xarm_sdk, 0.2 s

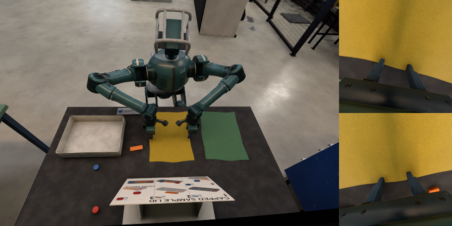R 410 -186 14, 0 -1 -100, 99 -12 0, 55. L 442 47 14, 0 -1 -100, -99 12 0, 55. Base. Camera 907 -219 863, -59 16 -79, 20 98 6
right.set_servo_cartesian([410.1, -185.6, 13.6, 180.0, 0.5, 83.4])
right.set_gripper_position(424)
left.set_servo_cartesian([442.2, 46.9, 13.6, -179.8, -0.4, -96.7])
left.set_gripper_position(423)
base.move(0.0, 0.0, 0.0)

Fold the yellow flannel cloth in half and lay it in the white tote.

right.set_servo_cartesian([410.1, -185.7, 8.6, 180.2, 0.1, 83.4])
right.set_gripper_position(362)
left.set_servo_cartesian([442.2, 46.8, 8.5, -179.8, -0.5, -96.6])
left.set_gripper_position(361)
base.move(0.0, 0.1, 0.0)
